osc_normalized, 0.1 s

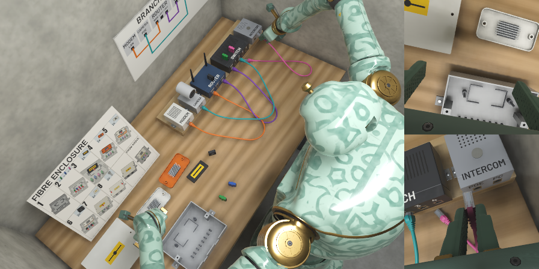R 548 -524 114, 58 -7 -82, -12 -99 -1, 12. L 418 385 157, 27 0 -96, 0 -100 0, 110. Base. Camera 40 399 1303, 34 -30 -89, -81 -58 -11

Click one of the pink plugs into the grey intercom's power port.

[0.002, -0.004, -0.016, 0.000, 0.000, 0.000, 1.00, 0.000, 0.000, 0.000, 0.000, 0.000, 0.000, -1.00, 0.000, 0.000, 0.000]
